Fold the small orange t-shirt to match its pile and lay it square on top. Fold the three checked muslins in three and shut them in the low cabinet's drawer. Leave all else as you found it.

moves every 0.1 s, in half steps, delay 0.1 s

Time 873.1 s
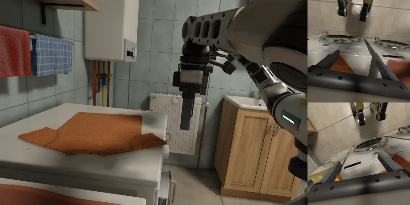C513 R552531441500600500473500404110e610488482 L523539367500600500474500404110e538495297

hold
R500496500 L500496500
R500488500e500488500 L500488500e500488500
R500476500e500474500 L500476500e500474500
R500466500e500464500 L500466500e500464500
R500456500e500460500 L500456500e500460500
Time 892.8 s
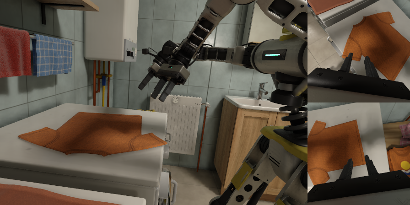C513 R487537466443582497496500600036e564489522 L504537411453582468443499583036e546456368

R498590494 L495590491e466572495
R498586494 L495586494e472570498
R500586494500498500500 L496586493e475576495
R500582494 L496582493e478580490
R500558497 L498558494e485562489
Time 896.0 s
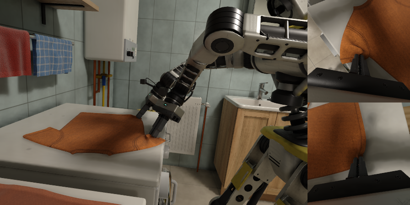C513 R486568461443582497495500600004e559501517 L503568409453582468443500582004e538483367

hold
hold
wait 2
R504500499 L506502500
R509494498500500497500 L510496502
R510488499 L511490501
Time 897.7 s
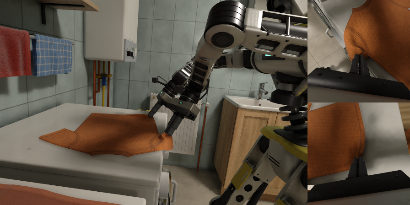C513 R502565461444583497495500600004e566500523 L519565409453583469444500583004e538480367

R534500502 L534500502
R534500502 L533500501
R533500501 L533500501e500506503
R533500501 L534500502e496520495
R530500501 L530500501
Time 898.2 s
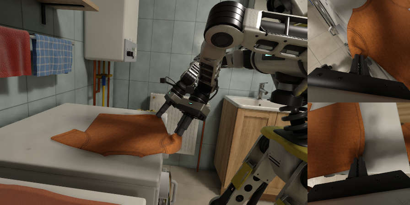C513 R511565461444583497495500600004e571500526 L527565410453583469444500583004e538481368

R518500500 L518500500
hold
hold
hold
R500500500 L500500500
R498498501 L497494500
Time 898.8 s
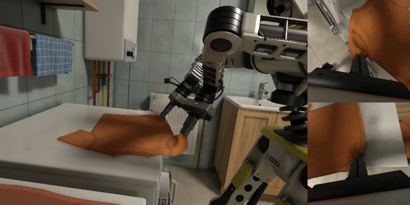C513 R514565461444583497495500600004e572500527 L530565410453583469444500583004e538482368

R496492501 L492478499500502500500
R493484501 L486460496500504500500
R492482499501500502500 L482452494500506500500
R490482501 L479452494502508499500
R487482501500500494500 L472458495503512495500
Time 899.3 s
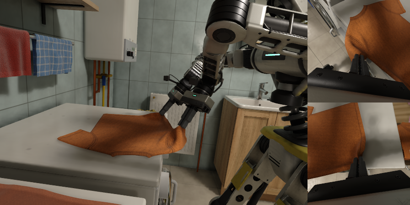C513 R512561462444583498495500600004e571499527 L526554409452583472449500586004e538475363

R483484502501500489500 L465462496505516490500
R480484499501500486500 L459464496506520489500
R480484499501500486500 L459468496505520488500
R480488499501500480500 L459476496506522482500
R480492499500500476500 L458484497507526478500
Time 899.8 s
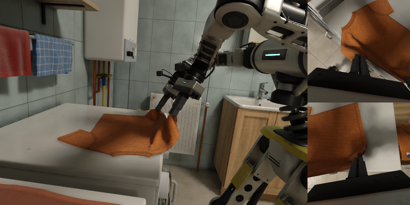C513 R507557461455590498495499600004e567496524 L516546408459590483464501593004e539471350

R480494499500500473500 L456488496509526477500
R480494499502500475500e468486475 L458488494507526475500
R480496499502500477500e469484477 L459494496506524476500
R483500499500500479500 L459500496504522480500e498516489
R483500499501500480500e475496477 L462504496503520482500
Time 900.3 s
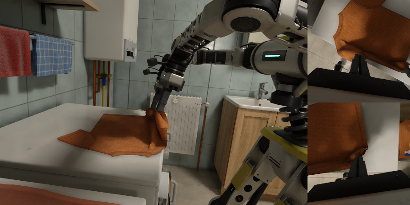C513 R502556461477597499495500600004e559492518 L505544407477597497487500599004e539475341

R483500499501500483500 L465500496501518483500
L482504497501512489500
R497500500500500497500
hold
L500500500
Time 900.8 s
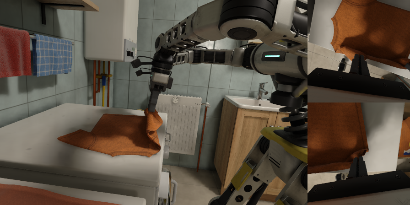C513 R500556461485599500495500600004e555492515 L500544406485599499495500600004e538478342

hold
hold
R500500503
hold
hold
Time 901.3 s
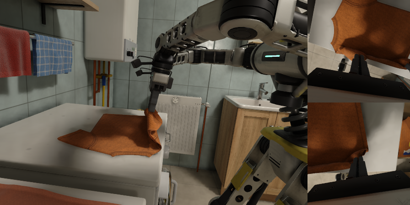C513 R500556461485599500495500600004e556492515 L500544406485599499495500600004e538478342

hold
hold
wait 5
B501500500
R504500499 L503500500 B502500500
R508502501 L508500501 B503500500
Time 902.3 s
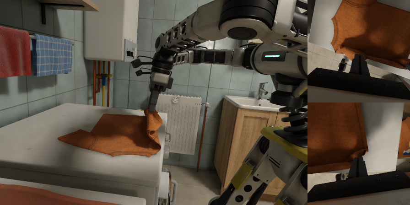C513 R500556461485599500495500600004e555492515 L500544406485599499495500600004e538478342

R510500502 L510500499 B505500500
R511500501 L510500499 B506500500
R513500499 L513500499 B507500500
R516500500 L516500500 B507500500
R517500501 L517500501 B508500500
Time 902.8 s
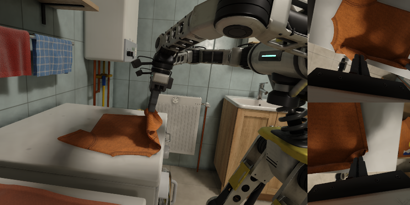C513 R500556461485599500495500600004e554492517 L500544406485599499495500600004e535477341

R518500500 L518500500 B509500500
R518502500 L518500500 B510500500
R520502499 L520500501 B510500500
R521500500 L521500500 B510500500
R521500500 L521500500 B511500500
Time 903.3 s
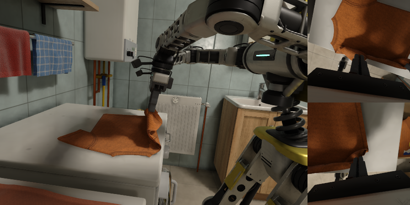C513 R500556461485599500495500600004e551492519 L500544406485599499495500600004e530476339

R521500500 L521500500 B511500500
R520500501 L521500500 B510500500
R520500501 L521500500 B510500500
R520500499 L518500500 B509500500
R518500500 L516500500 B509500500
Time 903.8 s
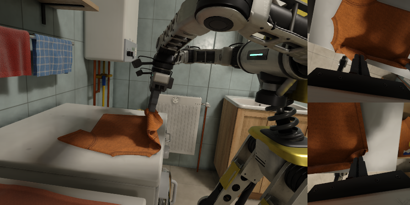C513 R500556461485599500495500600004e548492521 L500544406485599499495500600004e525475338

R517500501 L516500500 B508500500
R514500501 L517500501 B508500500
R513500499 L514500501 B507500500
R510500499 L510500499 B505500500
R508500501 L508500501 B504500500
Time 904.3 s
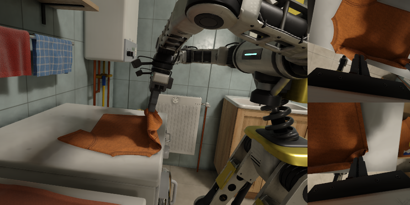C513 R500556461485599500495500600004e546493522 L500545406485599499495500600004e521475337

R507500502 L507498499 B503500500
R503500500
R502500499 L503500500 B501500500
hold
R501500502
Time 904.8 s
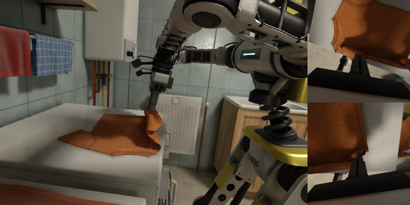C513 R500556461485599500495500600004e545493523 L500544406485599499495500600004e520474337

R503500500 B501500500
L503500500
R503500500 L504500499 B502500500
R504500502 L504500499 B502500500
R506500500 L503500500 B503500500
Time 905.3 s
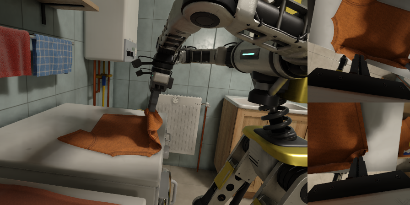C513 R500556461485599500495500600004e545493523 L500544406485599499495500600004e519474337

R504500499 L506500500 B503500500
R506500500 L506500500 B503500500
R506500500 L506500500 B503500500
R507500499 L508500501 B503500500
R508500501 L508500501 B504500500
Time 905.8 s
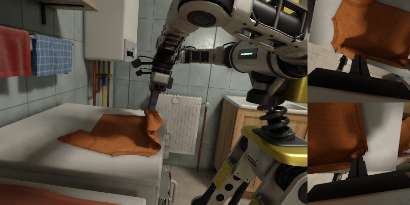C513 R500556461485599500495500600004e544493523 L500544407485599499495500600004e518474337

R508500501 L507500499 B504500500
R508500501 L507500499 B504500500
R510500499 L510500499 B505500500
R510500499 L511500501 B505500500
R508502501 L510500499 B505500500
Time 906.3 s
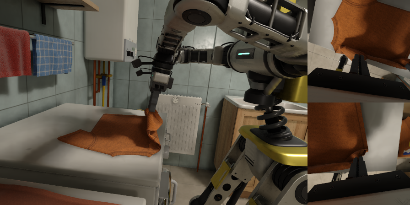C513 R500556461485599500495500600004e543493524 L501545406485599499495500600004e516474337

R500500500 L500500500 B500500500
hold
hold
R500500500 L500500500
hold
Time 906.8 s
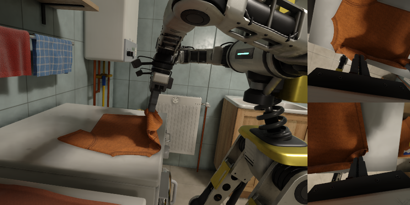C513 R500556461485599500495500600004e543493524 L500544406485599499495500600004e516474337

hold
L500500500
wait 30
R497500500 L497500500 B499500500
R496500501 L494500500 B498500500
R496500501 B500500500
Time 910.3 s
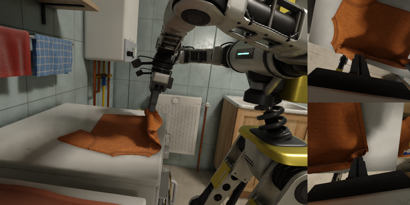C513 R500556461485599500495500600004e543493524 L500544406485599499495500600004e516474337

hold
hold
L500500500
hold
hold
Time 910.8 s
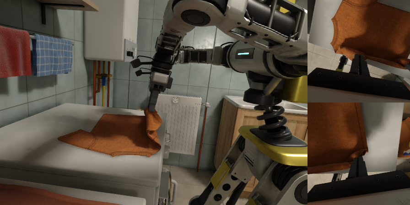C513 R499556461485599500495500600004e542493524 L500544406485599499495500600004e516474337

R489504499501498489500 L482510500501510489500
R479508497502496477500 L464518502499518477500
R473510494500496473500 L456522501498522473500
R475510495500498473500 L457522503498524473500
R479512497502498472500 L462528502497524476500
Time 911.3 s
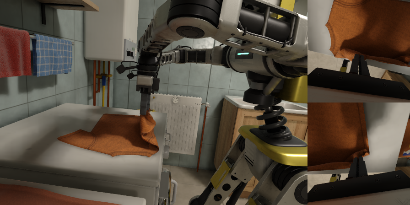C513 R494558460503600500493500600004e535494518 L491549407504600499511501599004e514481341

R482516497502498469500 L462536499496526474500
R482516497504500468500 L463538497495526476500
R483516499504500468500 L465538499493526477500
R487516498503500470500 L470538499494522481500
R490516501502500475500 L477538498495516485500
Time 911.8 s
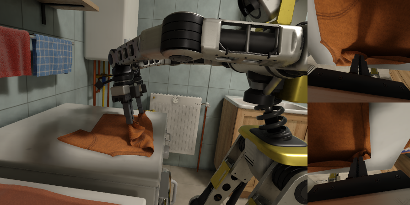C513 R490563460533594503492500600004e525497506 L482559407525596491533500594004e512492356

R490516501502500475500 L480536499495512488500
R492516499502500475500 L482532500495512491500
L489520499498508494500
R500502500502500496500 L496508498
hold
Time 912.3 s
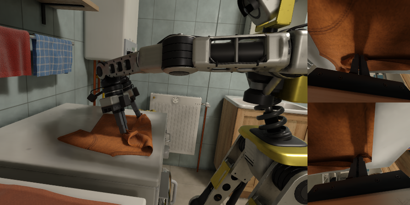C513 R488565460548588504492500600004e520500497 L478565406532594486541500591004e514499367

hold
hold
hold
R497500503500500500508 L498500501498500501508
R495502504500500500520 L498500501498500501520
R497502505 L498500501
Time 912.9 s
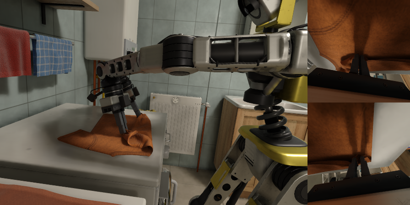C513 R488565460548588504492500600024e520500497 L478565406531594485541501591024e514499368

R497502505498500501512 L497500500500500500512
R495502507 L497502503
R495502507 L497502503501500502500
R490500504499500508500 L491500502505500509500
R484496500499500517500 L486496502507500518500
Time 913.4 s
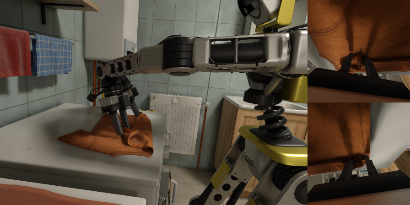C513 R486566462546589503492500600036e520500498 L477566407529595487541500591036e514498367

R482494500498500523500 L485492505509500519500
R482496500498500523500 L485492505510500521500
R480496501498500523500 L485494505510500521500
R480492501498500523500 L484490503510498521500
R479478500498500525500 L487478498508492522500
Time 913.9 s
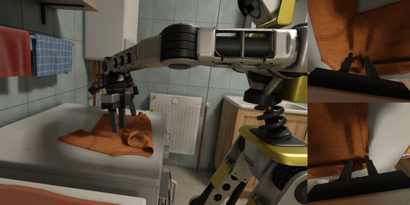C513 R481564462526597502492500600036e523498504 L473564408510599495540500591036e512494356

R479464497497500530500 L489466491507486523500
R478456496498500531500 L492458488508484525500
R476456497498500531500 L494456487508482525500
R476456497498500531500e518476524 L494458487508482525500
R479454497497500530500e521472524 L495456488508484525500
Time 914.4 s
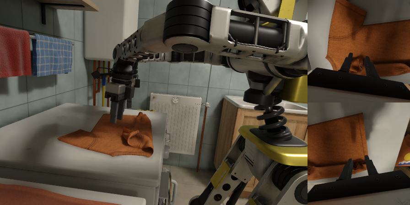C513 R474552461495600499492500600036e528492511 L471552405484599503524501597036e513484342

R481444493497500530500e517476520 L499446487508486525500
R485436489498500531500e520476520 L505436485505490524500
R487432488498500531500e517476517 L508432485504492526500e520450465
R487434488498500528500 L511434485504492526500
R484430488498500531500 L508430485504490526500
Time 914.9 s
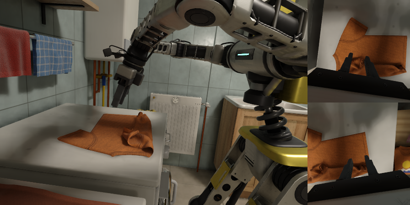C513 R470536458469595497492500600036e533485516 L472536401462592505516501599036e518472332

R487436488498500528500 L509438486504492523500
R492460494499500517500 L506460492502496514500
R496488498500500506500
hold
hold
